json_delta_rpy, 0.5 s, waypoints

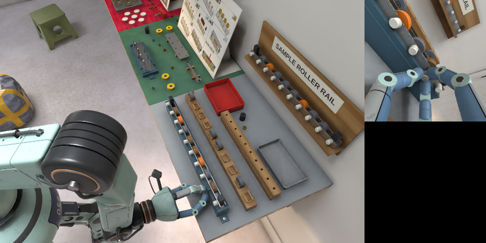R 484 -171 59, 99 -2 -16, 6 -87 49, 8, tips 0 -12 146, 10 5 146, -11 6 146. Base. Camera 363 -402 778, 19 55 -81, 92 -39 -5

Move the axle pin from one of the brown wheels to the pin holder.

{"arm": {"position": {"x": -11.3, "y": 1.1, "z": -0.8}, "rotation": {"roll": 0.0, "pitch": 0.1, "yaw": 0.0}, "grip": 0.00, "thumb": {"thumb_x": 0.0, "thumb_y": 11.8, "thumb_z": -6.4}, "index": {"index_x": -17.1, "index_y": -9.6, "index_z": -10.8}, "middle": {"middle_x": 16.7, "middle_y": -9.8, "middle_z": -10.3}}, "base": {"forward": 0.0, "left": 0.2, "turn_left": 0.0}}
